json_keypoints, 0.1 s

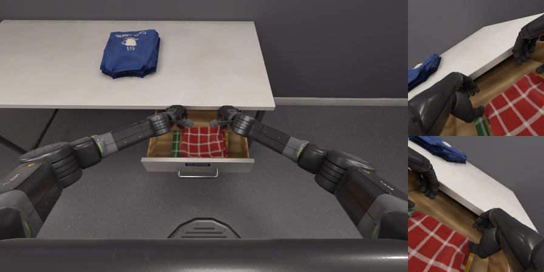R 575 -75 785, 19 19 -96, 97 10 21, 34, tips 15 23 124, 21 71 125, 4 72 125, -13 72 122, -28 74 109. L 575 92 788, 19 -19 -96, -97 11 -21, 33, tips 15 -23 124, 21 -71 125, 4 -71 125, -12 -71 122, -28 -74 109. Base. Head 0 57. Camera 63 0 1469, 54 0 -84, 0 -100 0
{"right": {"points": [552.6, -97.9, 900.6, 548.8, -77.8, 779.3, 601.1, -72.6, 790.4], "thumb": [14.6, 22.8, 124.0], "index": [21.4, 71.4, 125.3], "middle": [3.7, 71.5, 125.5], "ring": [-12.7, 71.8, 121.9], "little": [-27.8, 73.7, 109.3]}, "left": {"points": [552.2, 115.5, 903.7, 548.5, 95.0, 782.5, 600.5, 89.3, 793.7], "thumb": [14.5, -22.6, 123.9], "index": [21.2, -71.4, 125.2], "middle": [3.8, -70.9, 125.2], "ring": [-12.5, -71.3, 121.6], "little": [-27.6, -73.7, 109.3]}, "base": [0.0, 0.0, 0.000], "head": [0.002, 1.000]}

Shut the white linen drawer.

{"right": {"points": [544.7, -103.1, 920.9, 540.9, -82.8, 799.7, 593.3, -77.6, 810.9], "thumb": [14.8, 23.2, 124.1], "index": [21.3, 71.5, 125.3], "middle": [3.7, 71.6, 125.5], "ring": [-12.7, 71.9, 121.9], "little": [-27.7, 73.1, 109.3]}, "left": {"points": [544.5, 120.9, 924.4, 540.6, 100.4, 803.2, 592.8, 94.6, 814.4], "thumb": [14.8, -23.1, 124.0], "index": [21.1, -71.4, 125.2], "middle": [3.9, -70.4, 125.2], "ring": [-12.4, -71.3, 121.6], "little": [-27.6, -73.1, 109.3]}, "base": [0.0, 0.1, 0.000], "head": [0.001, 0.998]}
